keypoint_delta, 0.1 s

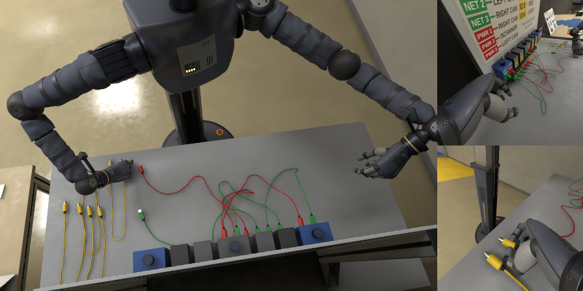R -398 1111 400, -18 91 38, 91 0 42, 3, tips 18 33 105, 18 59 107, 7 44 71, -10 40 63, -21 39 57. L 443 812 301, -41 88 23, 49 0 87, 16, tips 15 -25 125, 15 -69 125, 6 -43 74, -10 -40 66, -21 -39 60. Base. Camera 1108, 1 91 41, 100 -1 0

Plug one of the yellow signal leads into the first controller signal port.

R500490500504500502496500498t501503499i501495498m500500498r500500498l501501498 L500500500503500504499500496t500500500i500500500m500500499r500500500l500500500 B500500500
